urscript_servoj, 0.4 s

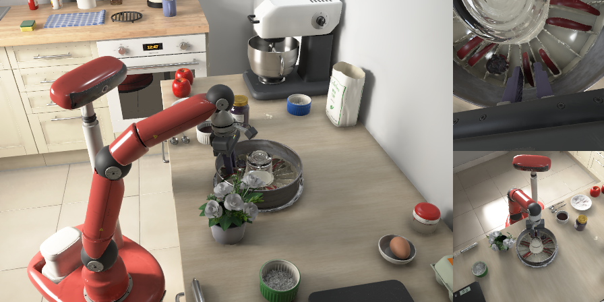R joints -35 10 12 58 -6 106 26, 382 292 943, 13 4 -99, 31 -95 0, 19. Torso joints 194. Camera 952 -533 1706, -47 67 -58, 82 57 -1
servoj([-0.6076, 0.1715, 0.2067, 1.0058, -0.1023, 1.8477, 0.4616])
rq_move(210)
set_torso([0.194])

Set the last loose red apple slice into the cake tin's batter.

servoj([-0.6490, 0.1481, 0.2191, 0.8256, -0.1915, 1.8985, 0.4619])
rq_move(166)
